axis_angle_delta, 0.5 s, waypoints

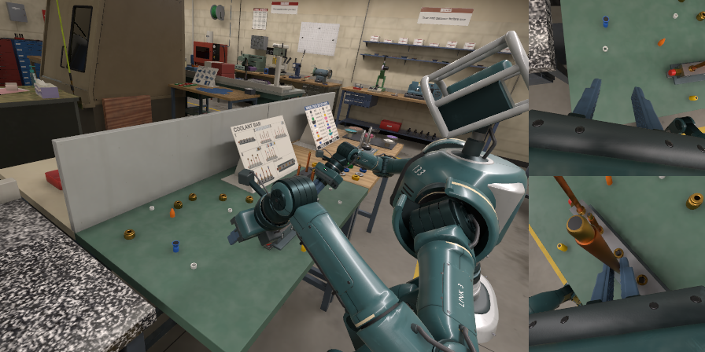R 430 -43 115, 33 56 -76, 87 -49 1, 11. L 400 409 207, 58 -21 -79, -34 -94 0, 45. Base. Camera 116 829 586, 46 -78 -42, -83 -54 10

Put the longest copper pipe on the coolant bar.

right position: 0.7 1.0 -0.1; rotation: 0.70 -0.67 -0.27 0.1; gripper: 0.0
left position: 0.0 0.0 0.0
base: 0.0 0.0 0.0
